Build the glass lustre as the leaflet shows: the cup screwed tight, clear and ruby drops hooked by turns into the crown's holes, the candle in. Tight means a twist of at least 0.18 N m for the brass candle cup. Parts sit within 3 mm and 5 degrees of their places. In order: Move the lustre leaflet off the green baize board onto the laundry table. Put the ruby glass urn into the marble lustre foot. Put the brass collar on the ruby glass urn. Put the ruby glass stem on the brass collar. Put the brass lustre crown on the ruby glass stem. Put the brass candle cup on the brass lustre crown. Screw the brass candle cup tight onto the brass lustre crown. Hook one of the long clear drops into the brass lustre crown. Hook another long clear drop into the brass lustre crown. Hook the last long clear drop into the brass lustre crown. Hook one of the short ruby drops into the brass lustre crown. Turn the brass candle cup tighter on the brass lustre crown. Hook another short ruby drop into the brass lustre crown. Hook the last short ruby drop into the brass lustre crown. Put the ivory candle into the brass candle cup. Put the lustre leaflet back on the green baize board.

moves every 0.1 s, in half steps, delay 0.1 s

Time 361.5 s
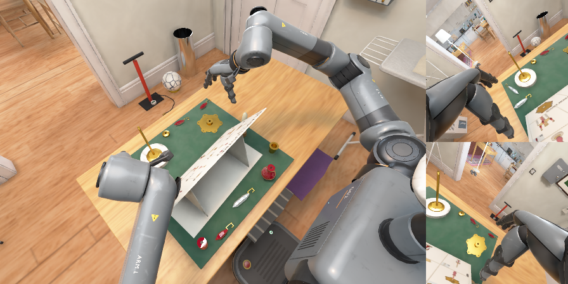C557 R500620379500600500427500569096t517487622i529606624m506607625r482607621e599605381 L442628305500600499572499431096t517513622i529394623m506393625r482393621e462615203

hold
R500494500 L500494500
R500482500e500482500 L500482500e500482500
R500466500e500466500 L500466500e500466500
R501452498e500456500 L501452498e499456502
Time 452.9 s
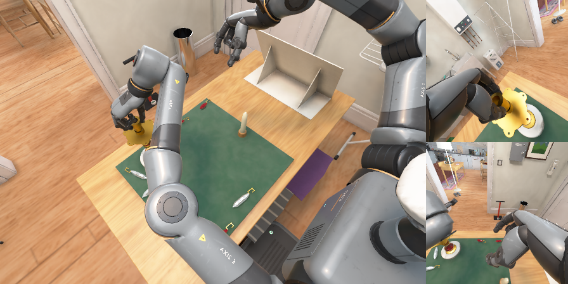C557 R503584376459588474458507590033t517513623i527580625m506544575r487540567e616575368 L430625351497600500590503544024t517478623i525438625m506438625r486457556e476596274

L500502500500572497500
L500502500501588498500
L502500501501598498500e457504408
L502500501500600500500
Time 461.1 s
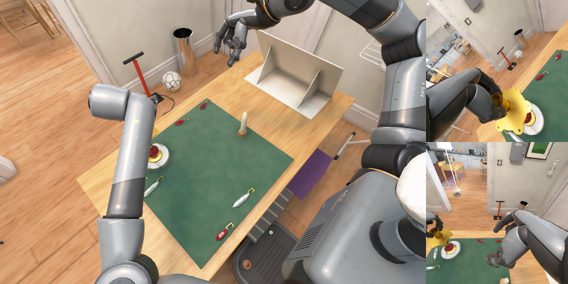C557 R503584376459588474458508590033t517513623i527580625m506544575r487540567e617575368 L431626351499600499540500408024t517479624i525438625m506440625r487458557e460602244

L502502497498604499500
L501502496498594499500
L502502497498576499500
L502504494498552499500
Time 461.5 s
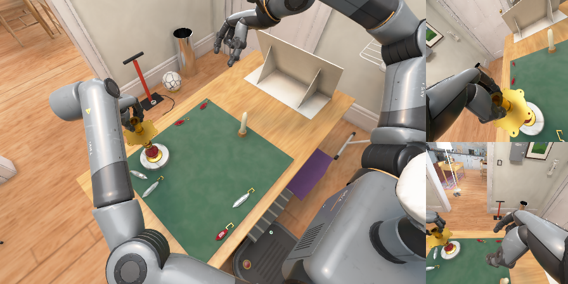C557 R503584376459588474458507590033t517513623i527580625m506544575r487540567e617575368 L432626352499600500466500406024t516479624i525438625m506440625r487458557e463604257

L500502493498526499500
R498498496
hold
L501502496
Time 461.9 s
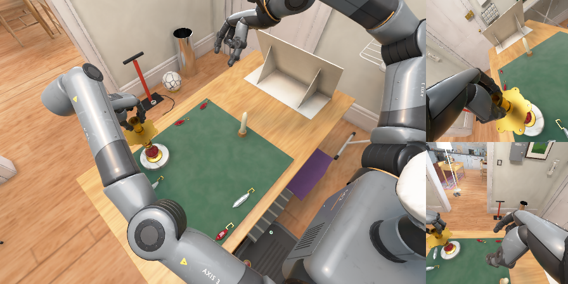C557 R504584376459588474458508590033t517513623i527580625m506544575r487540567e616575368 L432626351500600500444500417024t516479624i525438625m506439625r487458557e470600267

R501500498 L500504497
hold
hold
L500500497500500500500
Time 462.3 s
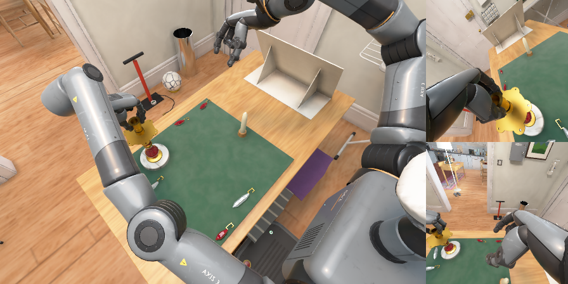C557 R503584376459588474458508590033t517513623i527580625m506544575r487540567e616575368 L432626351500600500444500417024t516479624i525439625m506439625r487458557e470601267

hold
L500500497
hold
Lt502489498i499508498m500506498r500499500
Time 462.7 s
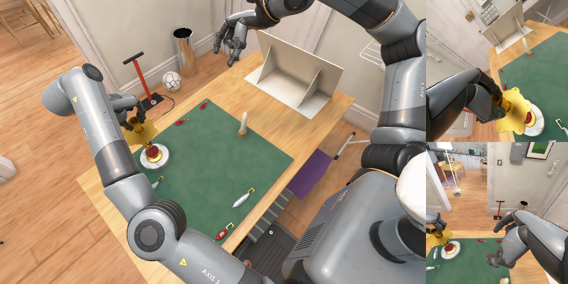C557 R503584376459588474458508590033t517513623i527580625m506544575r487540567e616575368 L432626352500600500444500417024t516479624i525439625m506439625r487458557e470600267

Lt501497499i500502499m500502499r500499500
Lt500501500i500499500m500499500r500501500
Lt500501500i500499500r500501500
Lt500502500i500499500m500499500
Lt500503500i500498500m500498500
Lt500505500i501493499m500492499r500500502
Lt500505500i501487499m500487499r500501505
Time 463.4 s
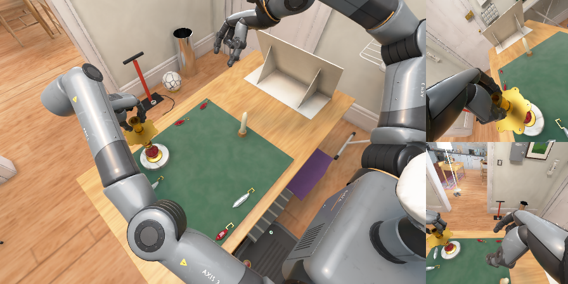C557 R503584376459588474458507590033t517513623i527580625m506544575r487540567e616575368 L432626351500600500444500417030t516481624i525435626m506436625r487458557e470600267

Lt501501500i501491499m500490499r500502506
Lt501498500i500496500m500496500r500501506
L500498500500494500500t501496500r500500505
L498498499500474500500i500501500
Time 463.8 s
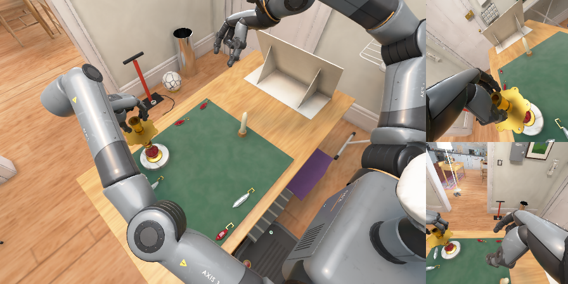C557 R503584376459588474458507590033t517513623i527580625m506544575r487540567e616575368 L432626351500600500444500417043t517484624i526425625m506425624r487460563e470601267

L495498497498450499500r500500502
L498498496500424500500
L498498499500406500500
L502498501501400498500e483490431
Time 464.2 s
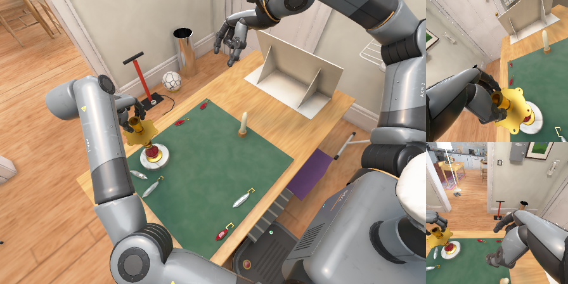C557 R503584376459588474458508590033t517513623i527580625m506544575r487540567e616575368 L431626351500600499477499403040t517481624i526425625m506425624r487460566e462604254

L502498501503396500500
L502500501502394501500
L499500502500394500500
L497500500501394498500
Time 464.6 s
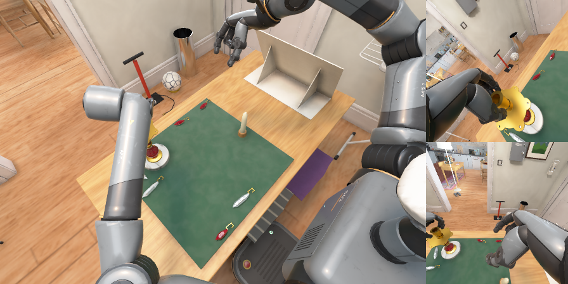C557 R503584376459588474458507590033t517513623i527580625m506544575r487540567e616575368 L431626351500600499551499414040t517481624i526426625m506425624r487460566e460602244

L497500500500392500500e521478557
L498500499498392499500
L498498499498394499500
L500500497497394500500
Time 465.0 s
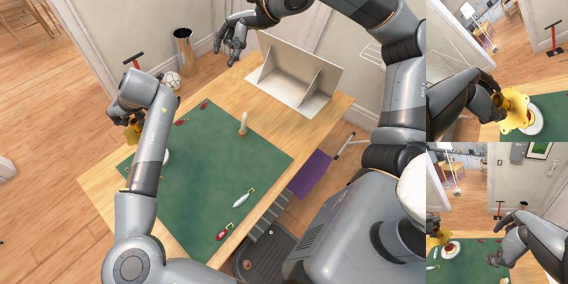C557 R503584376459588474458507590033t517513623i527580625m506544575r487540567e616575368 L430626351501600500597499477040t517481624i526426625m506425624r487460566e464598255

L500500497497396500500
L501500498497414500500
L504500498497438500500i500502500m500503500
L502500497498466499500i500505500m500505500
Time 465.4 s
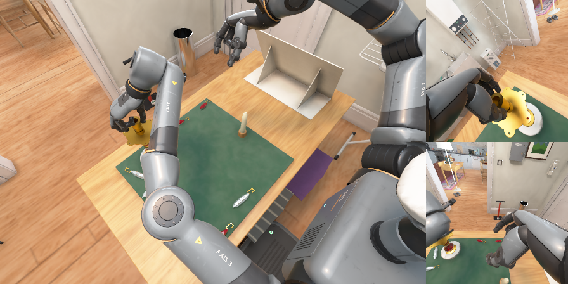C557 R503584376459588474458507590033t517513623i527580625m506544575r487540567e616575368 L430626350500600500588500547040t517482624i526426625m506425625r487460566e476598276

L502500497m500505500
Li500505500m500505500
Li500505500m500505500
Li500505500m500505500
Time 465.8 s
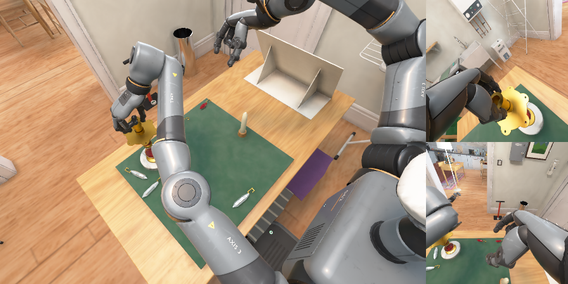C557 R503584376459588474458507590033t517513623i527580625m506544575r487540567e616575368 L430626350500600500580500560034t517481624i526431625m506431625r487460566e481599281

Li500505500m500505500
Li500505500m500505500
Li500505500m500505500
Li500500499m500505500
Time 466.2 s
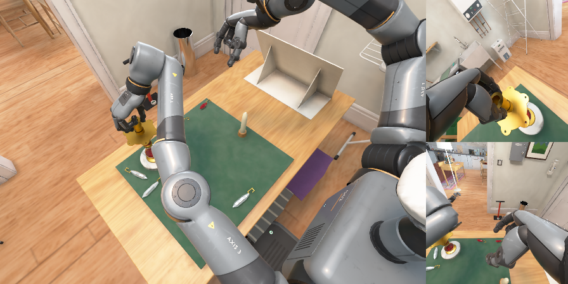C557 R503584376459588474458507590033t517513623i527580625m506544575r487540567e616575368 L430626350500600500580500560028t517481624i525436625m506437625r487460566e481599281

Li500499500m500503500
Lt500491499i500503499m500502499
Lt501486498i499507499m500504498r500500497
Lt500491499i500505499m500503498
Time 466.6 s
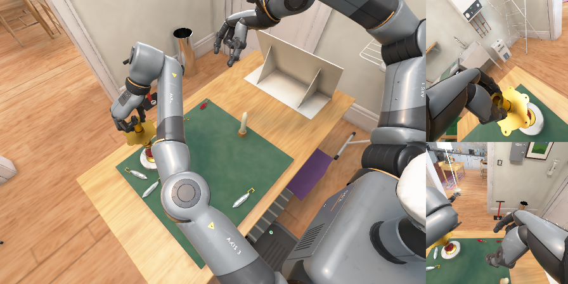C557 R503584376459588474458507590033t517513623i527580625m506544575r487540567e616575368 L430626350501600500580500560026t517481624i525437625m506440625r487460566e481599281

L500500500500504500500t501490499i500505499m500504498r500500497
L500500500500522500500t501489498i500506498m500505497r500500497e473492469
L499502502500546500500t501488498r500500497
L499500502500574500500i499507498r500500497
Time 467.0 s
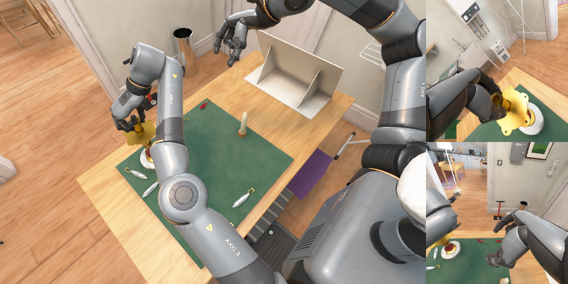C557 R503584376459588474458507590033t517513623i527580625m506544575r487540567e616575368 L430626350500600500584500554024t517479624i525438625m506439625r487460563e479598279

L500500503502594501500r500500497e434496399
L502500501502604501500t501487498i499508498m500506498
L503500502501606498500t501486497m500507498r500499498
L503500502501608498500t500485496i499510497m500508497r500499498
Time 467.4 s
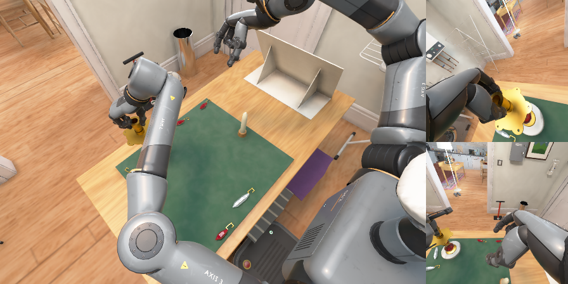C557 R503584376459588474458507590033t517513623i527580625m506544575r487540567e616575368 L430626351500600499600500492024t517478624i525437625m506439624r487460559e466597259

L504500501500608500500e477514429
L504500501500606500500t500486497r500499499
L504498498501606498500
L504500498501606498500
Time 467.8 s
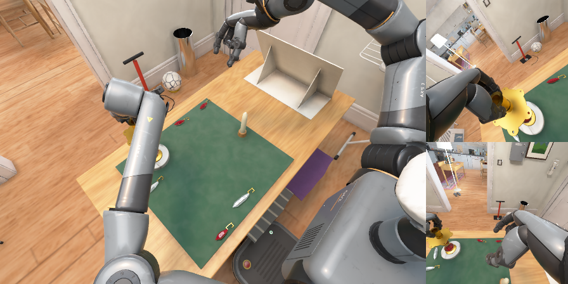C557 R503584376459588474458508590033t517513623i527580625m506544575r487540567e616575368 L431626351499600499564499423023t517477623i525437625m506439625r487458557e461600245

L504500498501606498500
L503500500501602498500
L501502498501596498500
L502502497498582499500
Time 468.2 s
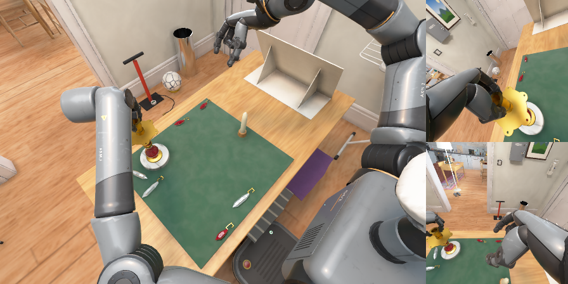C557 R503584376459588474458507590033t517513623i527580625m506544575r487540567e616575368 L431626351499600500491500400024t517478623i525437625m506439625r487458557e461604249

L503502495498564499500
L503502495498538499500
hold
hold
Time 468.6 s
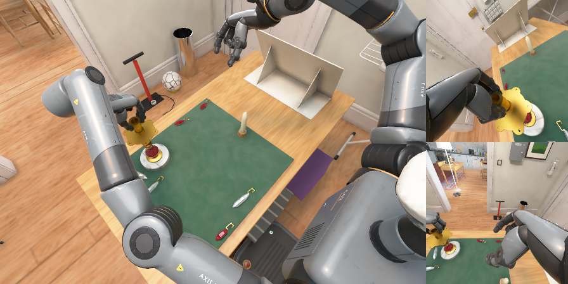C557 R504584376459588474458508590033t517513623i527580625m506544575r487540567e616575368 L432626352500600500446500416024t516478623i525437625m506439625r487458557e468601266

hold
hold
hold
L501500498500500500500
hold
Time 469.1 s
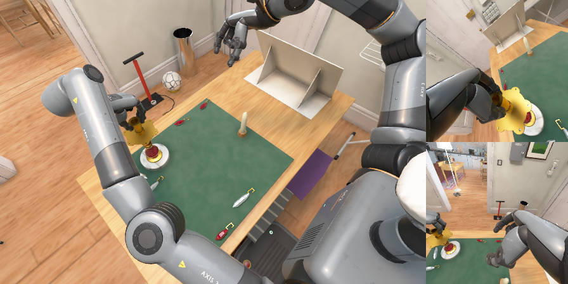C557 R503584376459588474458508590033t517513623i527580625m506544575r487540567e616575368 L432626351500600500445500416024t516478623i525437625m506439625r487458557e469601266

Lt503485497r500499500
hold
Lt502490498i499507498m500506497
L500500497t500497499i500502499m500502499r500501500
Lt500501500i500499500m500499500
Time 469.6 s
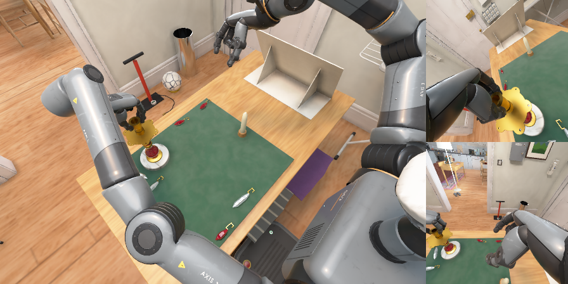C557 R503584376459588474458508590033t517513623i527580625m506544575r487540567e616575368 L432626351500600501445500417024t516478623i525437625m506439625r486457557e469601266

Lt500501500i500499500m500499500
Lt500502500i500498500m500498500
Lt500502500i500498500m500498500
Lt500505500i501492500m500492500r500500502
Lt500505500i501490499m500487499r500501505
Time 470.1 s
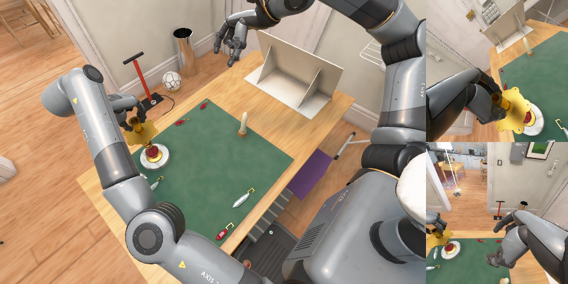C557 R503584376459588474458507590033t517513623i527580625m506544575r487540567e616575368 L432626351500600500445500417030t516480623i525434625m506435625r487458557e469601266

Lt500502500i501493499m500490499r500501505
Lt501498500i500497500m500496500r500501506
L500498500500494500500m500501500r500501505
L500498500498476499500
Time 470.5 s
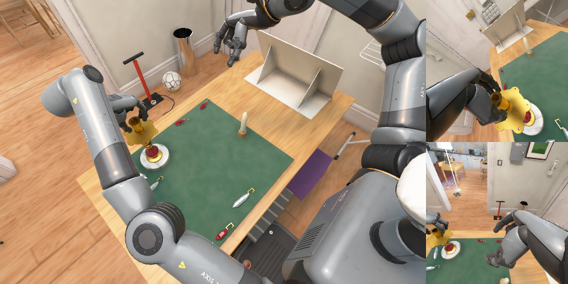C557 R503584376459588474458507590033t517513623i527580625m506544575r487540567e616575368 L432626351500600500445500416043t516483623i526425624m506424624r487459562e469601266

L498498499498454499500r500500502
L498498499500426500500
L500498497500408500500
L501500498500400500500e481492430
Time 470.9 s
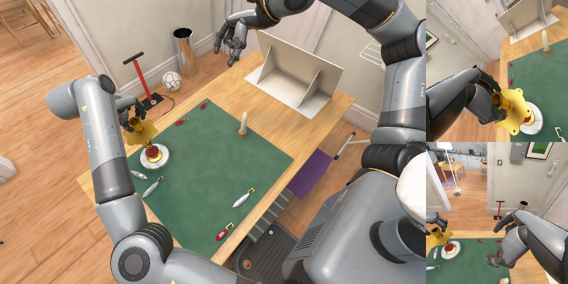C557 R503584376459588474458508590033t517513623i527580625m506544575r487540567e616575368 L431626351500600499476499403040t517482623i526425625m506425625r487460566e462605254

L502500501501396498500
L500500503503394500500
L499500502502394501500
L499498502500394500500
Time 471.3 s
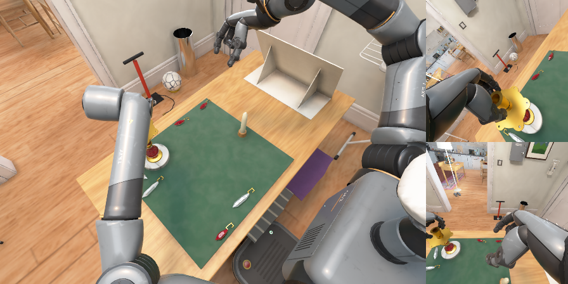C557 R503584376459588474458507590033t517513623i527580625m506544575r487540567e616575368 L431626351501600499550499414040t517482623i526425625m506425625r487460566e460602244

L497500500498394499500e521478560
L497500500498392499500
L498498499499392502500
L500500497497392500500
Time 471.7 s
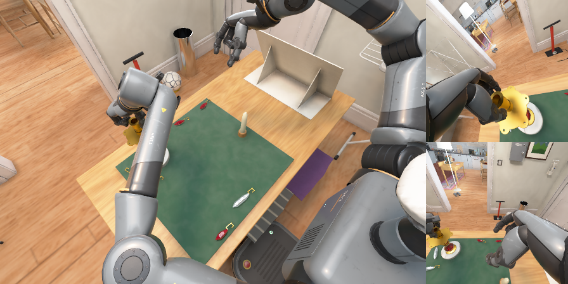C557 R503584376459588474458507590033t517513623i527580625m506544575r487540567e616575368 L431626351501600500597499476040t517482623i526425625m506425625r487460566e464599255

L500500497497396500500
L501500498497414500500e571496597
L504502498497438500500t500498500i500504500m500503500
L505500496498466499500t500495500i499506500m500505500
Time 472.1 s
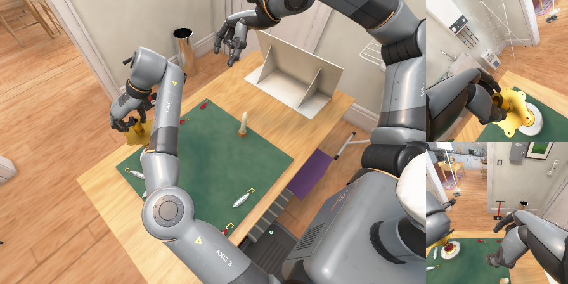C557 R503584376459588474458507590033t517513623i527580625m506544575r487540567e616575368 L430626351500600500588500547040t517482623i526425625m506425625r487460566e476598276

L502500497m500505500
Lt500496500i499506500m500505500
Lt500501500i499506500m500505500
Li499506500m500505500
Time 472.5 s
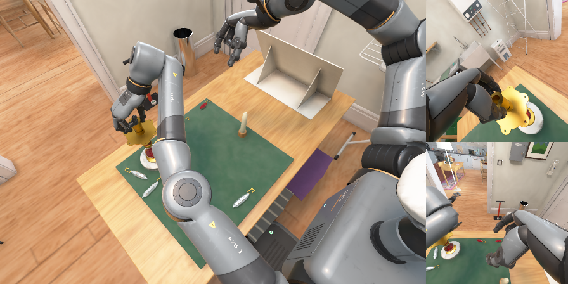C557 R503584376459588474458507590033t517513623i527580625m506544575r487540567e616575368 L431626350501600500580500560031t517479624i525432625m506431625r487460566e482598282

Li499506500m500505500
Li500502500m500505500
Lm500505500
Lm500505500
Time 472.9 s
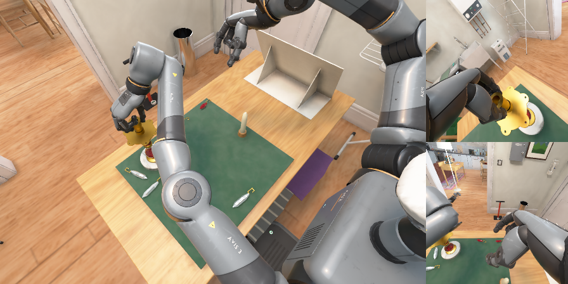C557 R503584376459588474458507590033t517513623i527580625m506544575r487540567e616575368 L430626350501600500580500560027t517481624i525437625m506437625r487460566e482598281

Lt500495500i500504499m500501500
Lt500489498i499507498m500503498r500500498
Lt501486498i499508498m500504497r500500497
hold
L501500498500504500500t501487498i499509498m500506498r500500497
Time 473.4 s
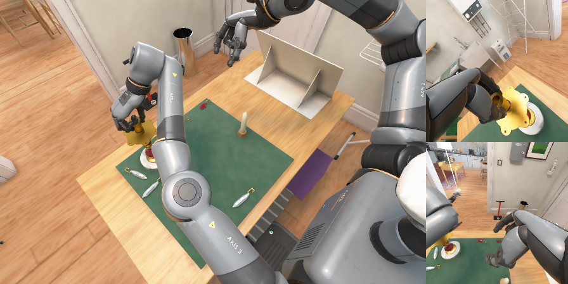C557 R503584376459588474458507590033t517513623i527580625m506544575r487540567e616575368 L430626350501600500580500559024t517479624i525438625m506439624r487460564e482598281

L500500500500522500500r500500497
L500500500500546500500
L502502501500574500500r500500497
L500500503502596501500t501487497i499510497m500507497e434496399
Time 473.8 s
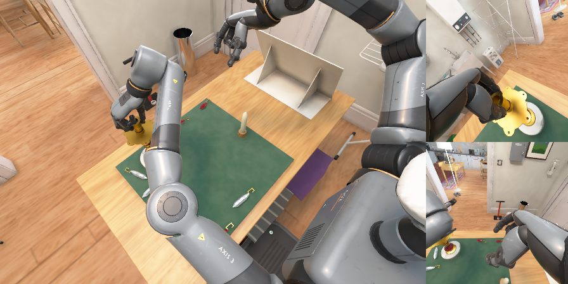C557 R503584376459588474458508590033t517513623i527580625m506544575r487540567e616575368 L430626350500600499592500538024t517478624i525438626m506439625r487460561e476598275

L503500502501604498500t501485497r500499497
L504500501501606498500t501483496i499511496m500508496
L504500501501606498500
L504500501501608498500i499512496r500499499e477512429
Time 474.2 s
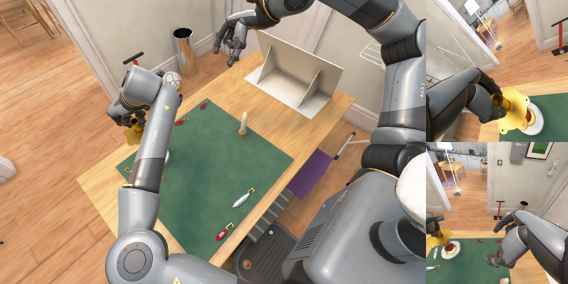C557 R503584376459588474458508590033t517513623i527580625m506544575r487540567e616575368 L431626351500600499593500463023t518478624i525437625m506439625r487459558e464599255

L506498499501608498500
L506498499501608498500
L504500498501606498500
L503500500501606498500
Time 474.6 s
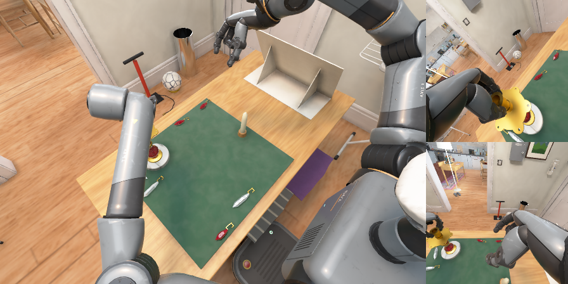C557 R503584376459588474458507590033t517513623i527580625m506544575r487540567e616575368 L431626351500600499538499408023t517478623i525437625m506439624r487458557e460602244

L503500500501602498500
L502500497501596498500
L502500497501584498500
L502502497500564500500
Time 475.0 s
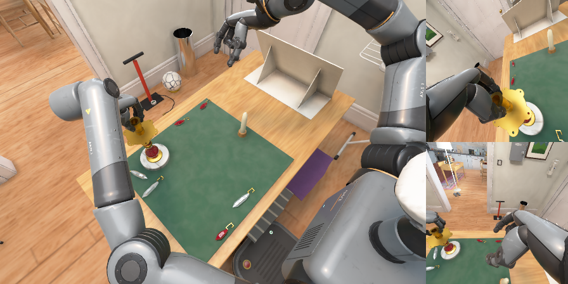C557 R503584376459588474458507590033t517513623i527580625m506544575r487540567e616575368 L432626351500600500466500406023t517478623i525437625m506439624r487458557e462605254

L503502495500538500500
hold
hold
hold
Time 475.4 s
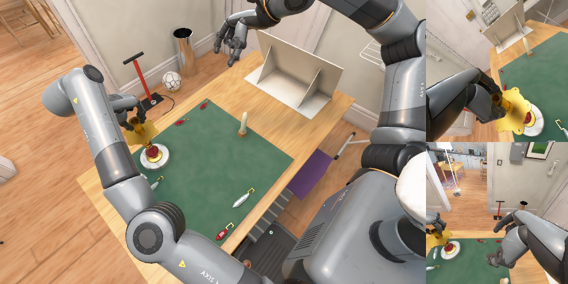C557 R503584376459588474458508590033t517513623i527580625m506544575r487540567e616575368 L432626351500600500445500417023t516478623i525438625m506439624r487458557e469601266

hold
hold
L501500498500500500500
hold
hold
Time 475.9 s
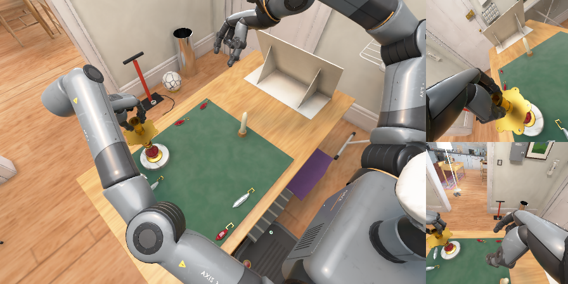C557 R503584376459588474458508590033t517513623i527580625m506544575r487540567e616575368 L432626351500600500444500417023t516478623i525438625m506439624r487458557e469601267

hold
Lt501489498i499508498m500506498
L500500497t500497499i500502499m500502499
Lt500501500i500499500m500499500
Lt500501500i500499500m500499500
Lt500502500i500499500m500499500
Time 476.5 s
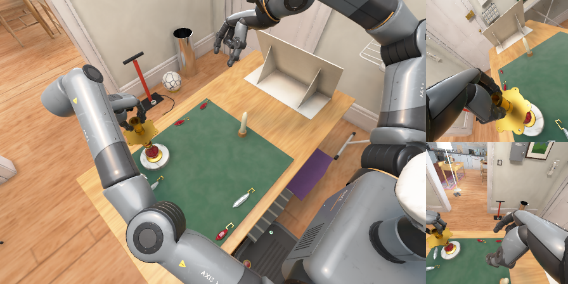C557 R503584376459588474458508590033t517513623i527580625m506544575r487540567e616575368 L432626351500600500444500417026t516479623i525436626m506437625r487458557e469601267

Lt500503500i500498500m500498500
Lt501506500i501492499m500492499r500501502
Li501489499m500488499r500501505
Lt501501500i501492499r500502506
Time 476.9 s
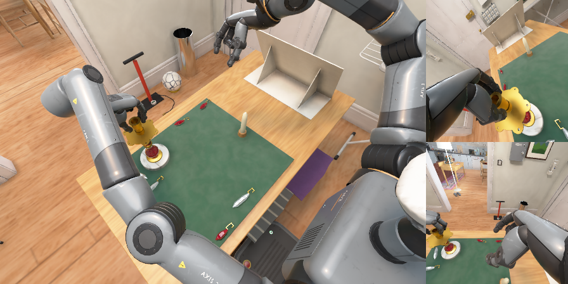C557 R503584376459588474458507590033t517513623i527580625m506544575r487540567e616575368 L432626351500600500444500417036t516483623i526431625m506431625r487459558e469601267

Lt500498500m500496500r500501506
L500498500500494500500t500497500r500500505
L499498502497476500500m500501500r500500503
L497498500497452500500m500501500
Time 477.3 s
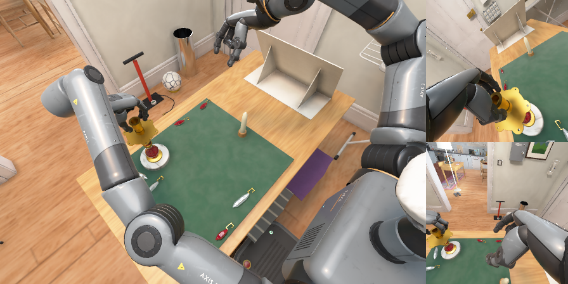C557 R503584376459588474458508590033t517513623i527580625m506544575r487540567e616575368 L432626351500600500448500415041t517482623i526425624m506424624r487460565e468602266

L498498499500426500500t500499500r500500501
L500498497502408501500
L501500498502398501500e480494424
L502500501501394498500
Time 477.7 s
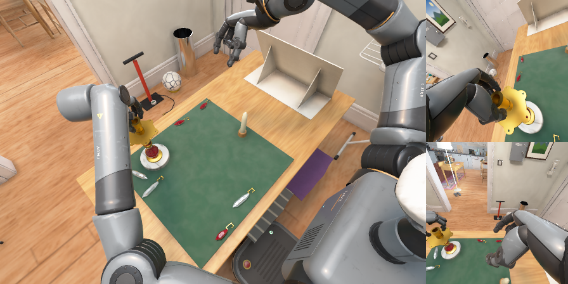C557 R503584376459588474458507590033t517513623i527580625m506544575r487540567e616575368 L431626351499600498503498400040t517481623i526425624m506425624r487460567e461605250

L500500503501394498500
L499500502500394500500
L499500502500394500500
L497500500500394500500e520480558
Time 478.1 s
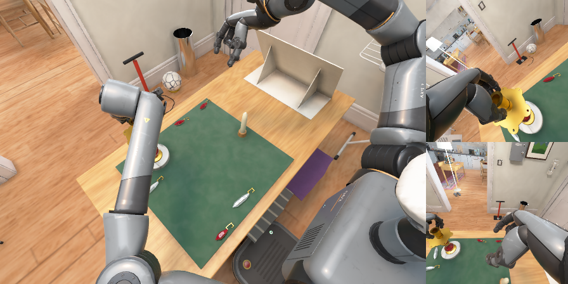C557 R503584376459588474458507590033t517513623i527580625m506544575r487540567e616575368 L431626351501600499574499432040t517481623i526425624m506425624r487460567e460602246

L498500499499392502500
L498498499499392502500
L500500500497392500500
L501500498497396500500
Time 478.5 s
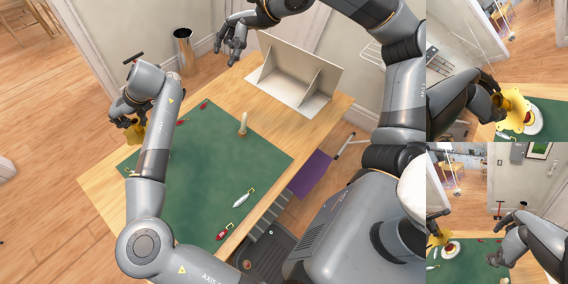C557 R503584376459588474458507590033t517513623i527580625m506544575r487540567e616575368 L430626351500600500600500505040t517481623i526425624m506425624r487460567e466599260

L502502497497414500500
L502502497497438500500t500498500i500502500m500502500
L502500497498468499500t500496500i500504500m500505500
L502498497500490500500t500496500
